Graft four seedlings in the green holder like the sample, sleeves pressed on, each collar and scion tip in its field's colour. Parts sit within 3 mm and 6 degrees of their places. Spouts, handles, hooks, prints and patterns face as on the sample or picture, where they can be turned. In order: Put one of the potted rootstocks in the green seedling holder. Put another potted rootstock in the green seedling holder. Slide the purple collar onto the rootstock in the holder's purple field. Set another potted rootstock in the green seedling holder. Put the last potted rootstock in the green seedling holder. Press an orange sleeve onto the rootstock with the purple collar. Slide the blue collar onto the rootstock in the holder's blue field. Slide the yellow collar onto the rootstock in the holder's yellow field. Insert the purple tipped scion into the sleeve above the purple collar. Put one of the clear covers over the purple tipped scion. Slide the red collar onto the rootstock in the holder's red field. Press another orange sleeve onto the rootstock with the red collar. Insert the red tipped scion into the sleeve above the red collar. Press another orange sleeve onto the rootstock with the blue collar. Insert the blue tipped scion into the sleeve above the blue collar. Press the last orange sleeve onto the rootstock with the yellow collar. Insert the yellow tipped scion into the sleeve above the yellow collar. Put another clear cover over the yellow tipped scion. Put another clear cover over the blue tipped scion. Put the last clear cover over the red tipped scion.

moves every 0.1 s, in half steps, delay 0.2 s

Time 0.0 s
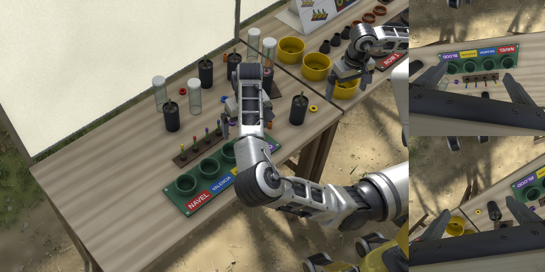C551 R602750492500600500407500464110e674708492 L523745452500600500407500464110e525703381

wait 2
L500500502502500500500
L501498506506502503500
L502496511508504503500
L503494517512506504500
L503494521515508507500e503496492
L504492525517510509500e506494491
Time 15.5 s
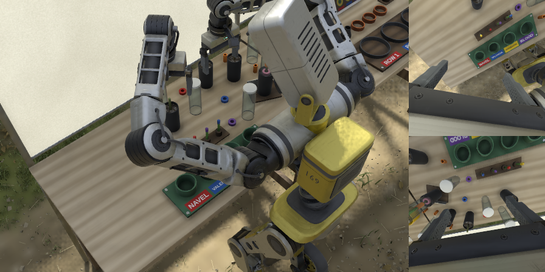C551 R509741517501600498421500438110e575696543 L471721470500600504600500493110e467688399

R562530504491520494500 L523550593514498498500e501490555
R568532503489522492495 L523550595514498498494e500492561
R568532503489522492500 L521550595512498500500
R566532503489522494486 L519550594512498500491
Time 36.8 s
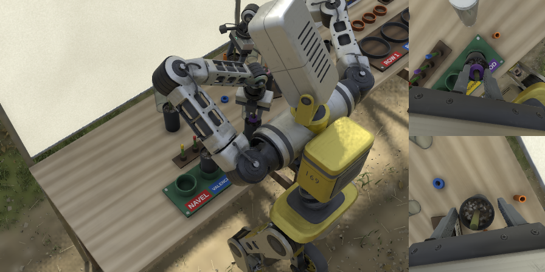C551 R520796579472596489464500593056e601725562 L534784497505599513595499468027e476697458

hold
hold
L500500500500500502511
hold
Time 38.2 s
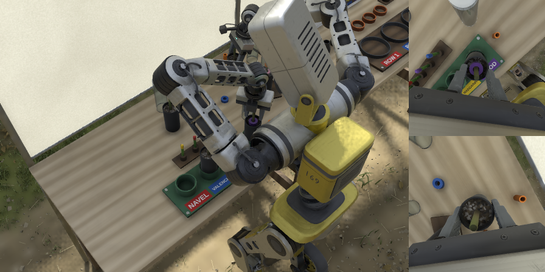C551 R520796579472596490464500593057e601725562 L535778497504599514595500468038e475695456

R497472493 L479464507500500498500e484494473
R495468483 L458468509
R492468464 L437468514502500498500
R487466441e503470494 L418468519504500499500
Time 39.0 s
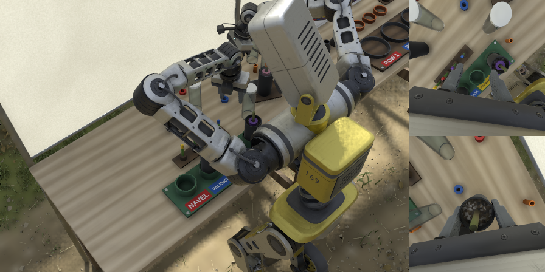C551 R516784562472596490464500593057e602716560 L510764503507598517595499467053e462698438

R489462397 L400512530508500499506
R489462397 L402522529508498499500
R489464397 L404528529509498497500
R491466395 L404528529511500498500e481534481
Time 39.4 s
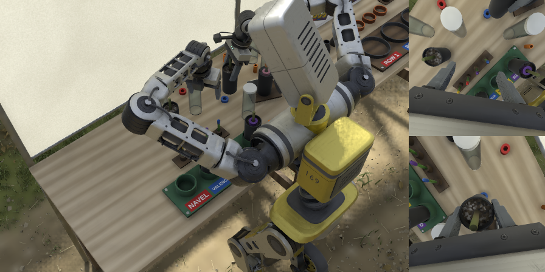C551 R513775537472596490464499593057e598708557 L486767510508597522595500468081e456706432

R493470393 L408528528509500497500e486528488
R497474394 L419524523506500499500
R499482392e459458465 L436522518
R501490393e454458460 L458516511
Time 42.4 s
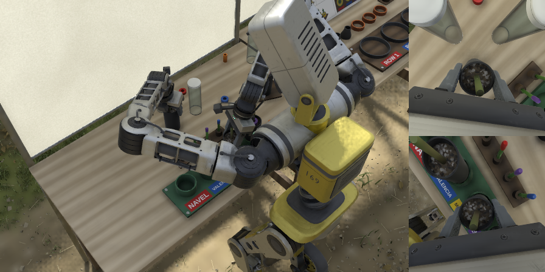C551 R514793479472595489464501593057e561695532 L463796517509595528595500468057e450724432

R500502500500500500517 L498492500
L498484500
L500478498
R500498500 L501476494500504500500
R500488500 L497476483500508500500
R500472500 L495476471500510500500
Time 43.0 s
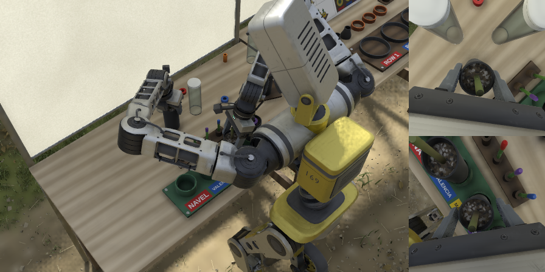C551 R514793479472595489464501593074e561695532 L463793517510596528595500467057e450723431

R500450500 L493478454500512500500
R500432500 L491476444500516500500
R500426500 L491476434500518500500e496492437
R502428500 L492476428500520500500
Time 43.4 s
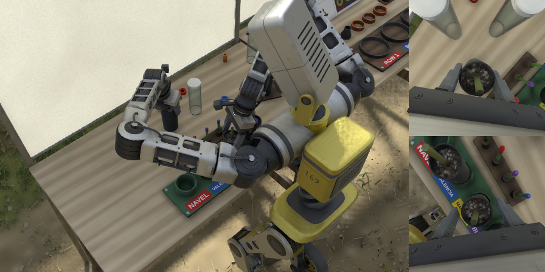C551 R514785480472595489464501593074e566691534 L462788509512596527591500460057e449722422

R513436508500494500500 L492476426498520500500
R527446521500488500500 L494476426500520500500
R546460538502484498500e569498538 L498480425500520500500
R563472551502482498487 L500482423500520500500
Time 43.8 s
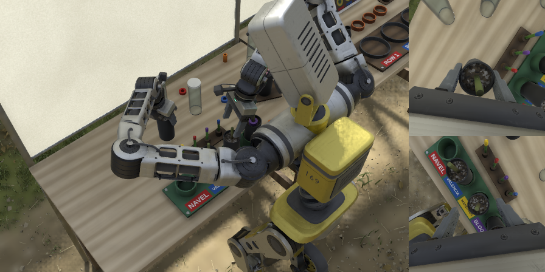C551 R516771481473595488461501592074e576689538 L460783494515596525585500447057e449722406

R571494562500480498500 L507484422498522500500
R572516568500478500469 L513488423498522500500
R567536572500476500500 L524492427500522498500
R562552567500478498496e587562541 L534494431500522498500
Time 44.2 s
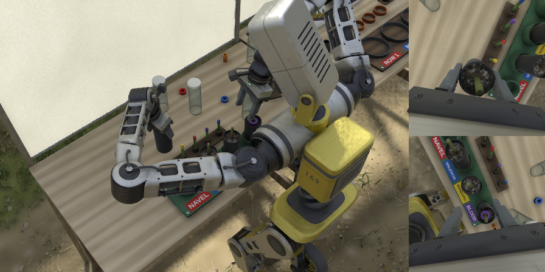C551 R529767492475596485449500586047e596695550 L461779477519596522575500434057e452725391

R555568560500482498500e574560530 L541498434500520500500
R548578552500486500500e561560522 L545500436498518500500
R542586541500490500500e548558518 L545504438498518500500
R538590530502494500500e534556514 L542508444500518500500
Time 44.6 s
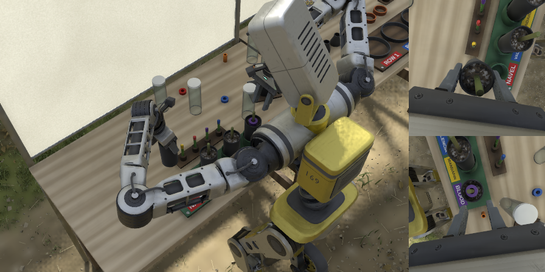C551 R542779506478596481436501577037e613709557 L468779462523595520564501423057e457730378

R531586519e522548512 L536510453500514500500
R524576512e514550510 L530508464498510500500
R517556507500502500500e513548508 L522508475498508500500
R512536504e508536503 L515506484500506500500
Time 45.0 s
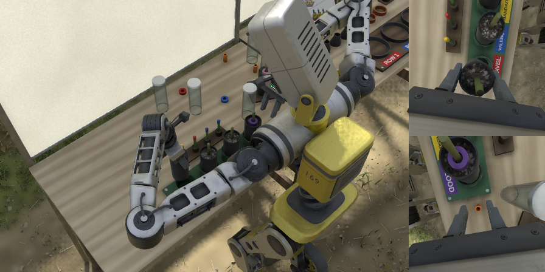C551 R549797512478595480433500575037e619721560 L477780451525596517555501416057e462735369

R506516503
hold
hold
hold
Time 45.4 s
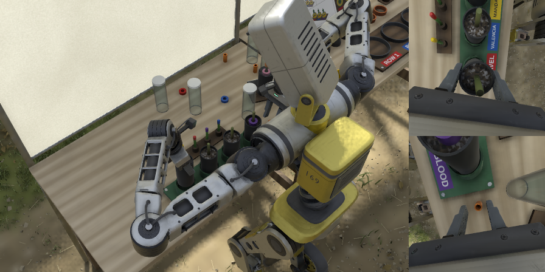C551 R552804513478595480434500575037e620725560 L480781448525596516552501414057e464736368

R498516500e495516503 L500506500
R496530499e493534505 L500514500
R498536500 L500518500
R500532500 L500522500
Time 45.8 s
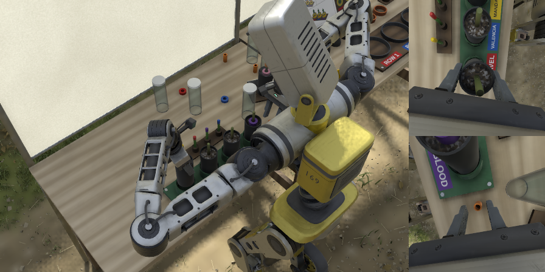C551 R551807513478596480434500575037e619729561 L480783448525596516552500415057e464737368

R500522498 L500528500
R500512500500500500463 L500532500
R500506500 L500530500
L500524500
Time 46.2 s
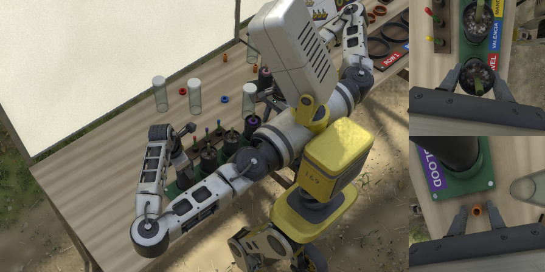C551 R551812513478596480434500575029e618732561 L480789448525596516552500414057e464737367

L500518500
L500510500
L500504500
hold
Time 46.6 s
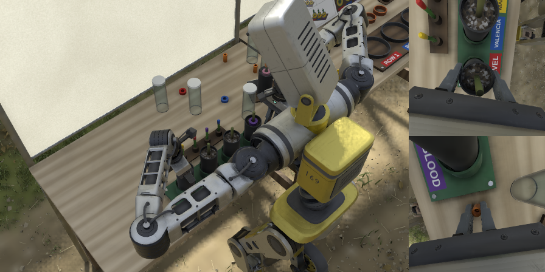C551 R551812513478596480434500575015e618732561 L480793448525596516552500415057e464737367

hold
L500498500
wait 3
R500494500 L500500500500500500517
R500484500
R500470502
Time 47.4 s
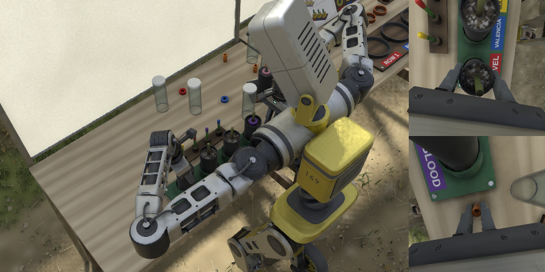C551 R551812513478595480434500575015e618732561 L480793448525596516552500415069e464737367

R500460502 L500498500
R497446504500502500500 L500488500
R497436508 L500472500
R492430509 L500450500
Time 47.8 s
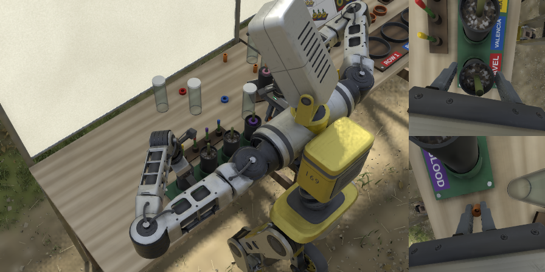C551 R551805513478595480434500575015e621728560 L480793448525596515552500415074e464737367

R489426508e510462491 L500434500
R483426505e497456491 L500436500
R478428498500498500500e487462494 L500446500
R472432485e472464497 L501460506
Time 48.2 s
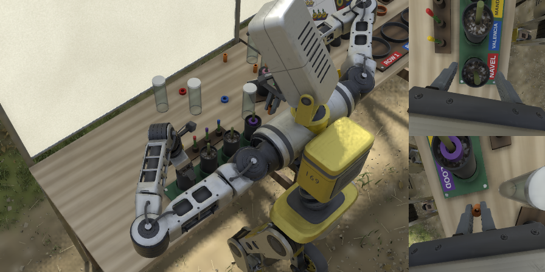C551 R549790515477595481435500576015e623720558 L480781448525596516552501415074e464736368

R468438474e460460497 L504470515
R465444464 L510478536
R467450456 L519480558500498500500
R469460454 L527482581500496500500
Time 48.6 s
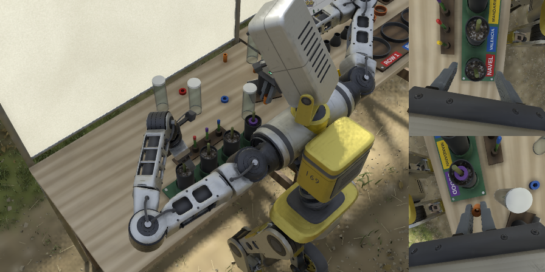C551 R543776511478596481434500575015e615711558 L480773450525596516552500415074e460732373

R473472453 L535486597500494500500
R477486458 L538492603500494500500e468442618
R480496462 L539498606500494500494
R486502471 L542504604500492500500
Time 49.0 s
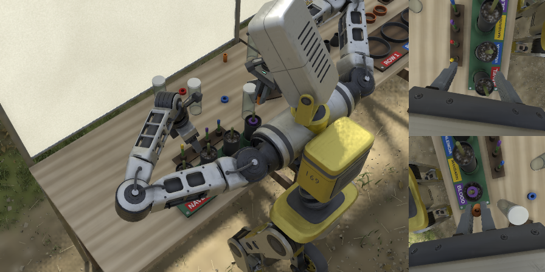C551 R537768501478596481434500575015e604705555 L486770469524596516554500416074e452721394

R491504482 L542512604502492500491
R495502491 L542520602502492500500
L542526602502492500492e516484614
R500500500 L543536598502490500500e524490611
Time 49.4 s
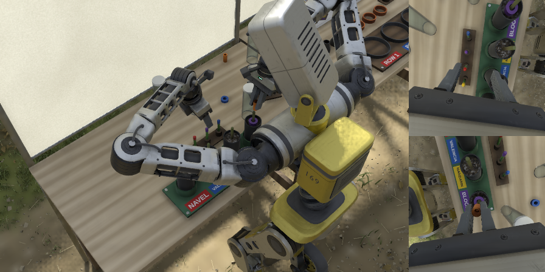C551 R534768496478596481434500575015e599703554 L495771491523596516559499419059e451715420

L541544596502490500500
L539550594500490500500
L536556591500490500500
R500500500 L532562590502488500500
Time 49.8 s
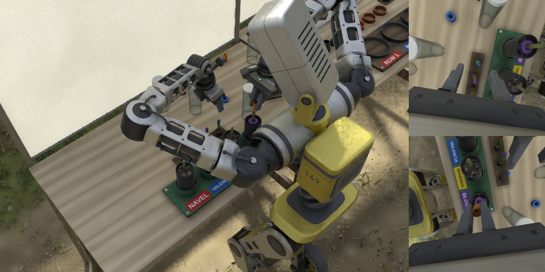C551 R534768496478595480434500575015e599703554 L505779512522596518564499423051e457715444

L526564589502488500500
L520566590502488500500
L513564591504486501500
L505562584504486501500
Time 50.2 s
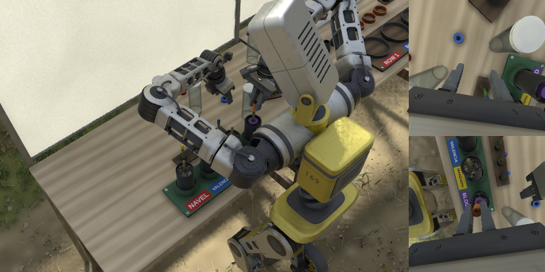C551 R534768495478596480434500575015e598703554 L512792531521596519570499428051e466723462

L499556571502488500500
L494544550502490500500
L493530531502492500500
L493516515
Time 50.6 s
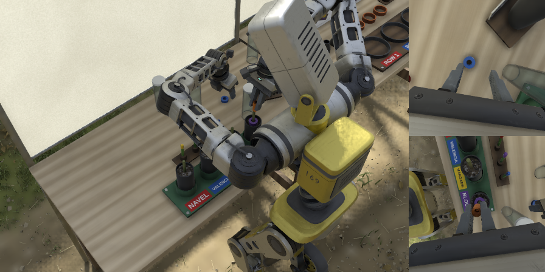C551 R534768496478595480434500575015e599703554 L514804547519596522576499435051e475733472

hold
hold
hold
hold
